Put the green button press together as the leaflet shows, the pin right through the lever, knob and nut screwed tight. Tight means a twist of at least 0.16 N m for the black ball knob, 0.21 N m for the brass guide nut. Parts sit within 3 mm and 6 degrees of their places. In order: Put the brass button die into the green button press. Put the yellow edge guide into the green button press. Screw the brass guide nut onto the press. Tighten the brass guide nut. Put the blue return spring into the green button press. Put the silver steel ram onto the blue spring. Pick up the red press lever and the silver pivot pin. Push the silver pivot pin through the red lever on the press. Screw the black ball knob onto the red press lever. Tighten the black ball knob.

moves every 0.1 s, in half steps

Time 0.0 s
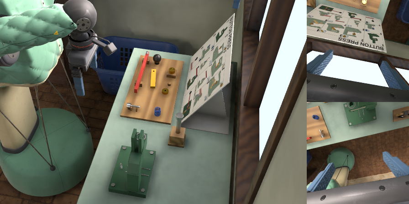C546 R458689454500600500481500402110e338650416 L579677550500600500519500598110e512671646

R497496503 L497498503
B498496500
B494487500
R496498499 B489475500
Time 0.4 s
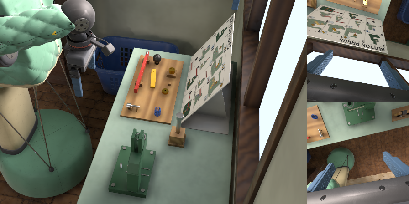C546 R456689452500600500481500402110e336650413 L577678548500600500519500598110e511671644

B485466500
B482460500
B482460500
B484465500
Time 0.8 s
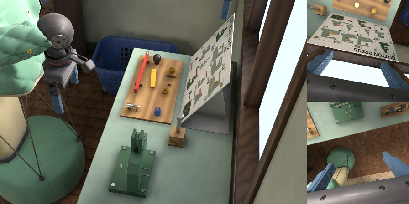C546 R446689437500600501481501402110e326650399 L567677533500600501519499598110e501671630

B489475500
B494487500
hold
hold
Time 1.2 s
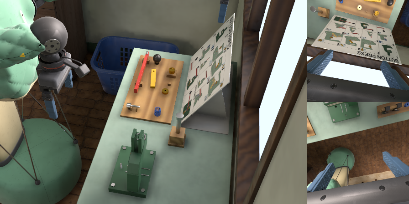C546 R443689433500600500481500402110e323648395 L564678529500600500519500598110e497672626

hold
hold
hold
hold
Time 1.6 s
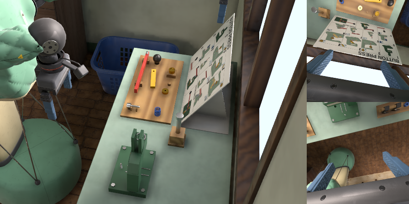C546 R442689432500600500481500402110e322650394 L563677528500600501519499598110e497671624

hold
hold
hold
hold
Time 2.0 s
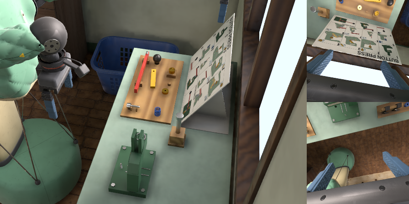C546 R442689432500600500481500402110e322649394 L563677529500600500519500598110e497671625

L490508505496492501460e501502504
L483526514491482502460e500500535
L475550530482466503460e500506577
L464572537475452507500e503530605
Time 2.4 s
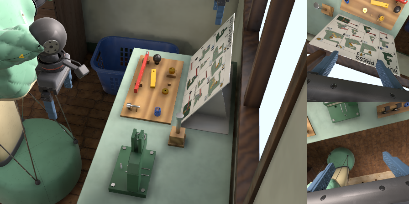C546 R442689432500600500481500402110e322649394 L559685532499600492502508600077e496671635

L455594547469440512460e505562626
L451604548466434515471
L449606548465434519500
L447606545466434523500
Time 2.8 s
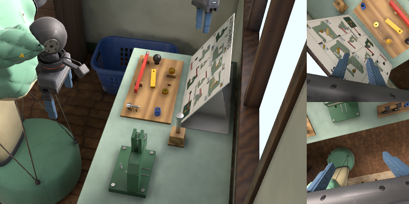C546 R442689432500600500481500402110e322650394 L549708541498595468455528585041e496685665

L447602545467436528500
L447602547466438532500e469588614
L448606551465438536500
L449604552466440538500
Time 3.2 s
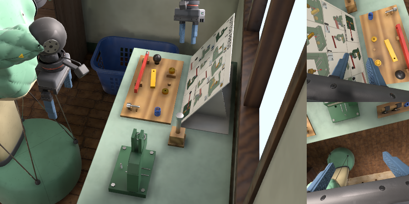C546 R442689432500600500481500402110e322650394 L539730551497584445417529548041e488703691

L450606550465442540500
L451604548467446542500e441582593
Re512494501 L456596543470454539500e443570579
L465582536476466533500
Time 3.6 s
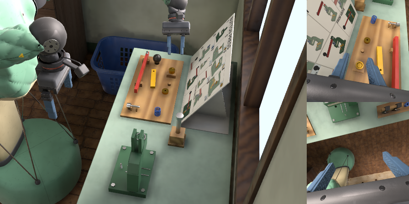C546 R442689432500600500481500402110e322650394 L530749559499570429401511512041e476719711

L477560522483478522500e469556535
L486540513492488512500e485542514
L494516505496496505500e498520501
L497504503e500510500
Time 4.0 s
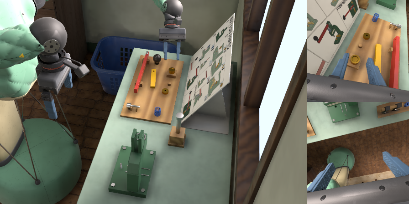C546 R442689432500600500481500402110e322650393 L527758562500564423400501501041e471727717

hold
hold
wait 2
L498496501
hold
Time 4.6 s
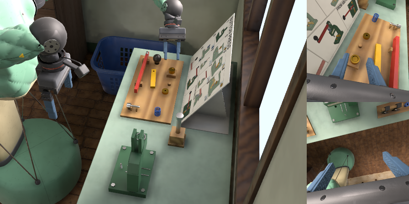C546 R442689432500600500481500402110e323650393 L527758562499564423400501501041e470727717

hold
L498496501
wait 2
L499504496
L501512490
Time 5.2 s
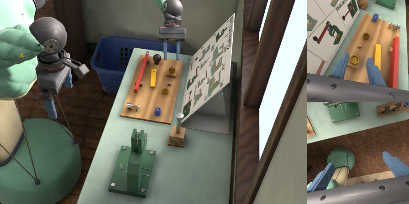C546 R442689432500600500481500402110e322650393 L527758562499564423400501501041e471727717

L502526480
L503534476499500502500
L502538480
L501534490
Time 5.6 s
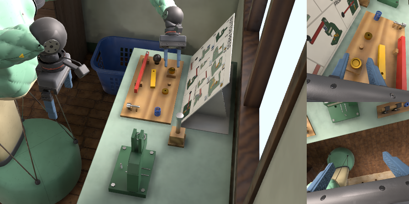C546 R442689432500600500481500402110e323650393 L528766557499564423400500501041e474730713

L499524498
L498516499500502500500
hold
L498500501
